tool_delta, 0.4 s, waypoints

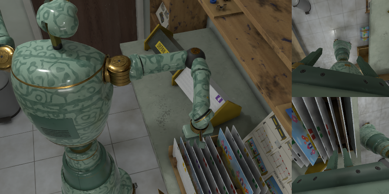R 180 1152 777, -2 100 9, -97 0 -25, 18. L -429 963 1364, 0 100 0, 99 0 -16, 110. Base. Camera 1357, -1 74 67, 100 2 0

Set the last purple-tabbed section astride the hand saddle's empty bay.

R577499546501501500500 L500500500 B500500500
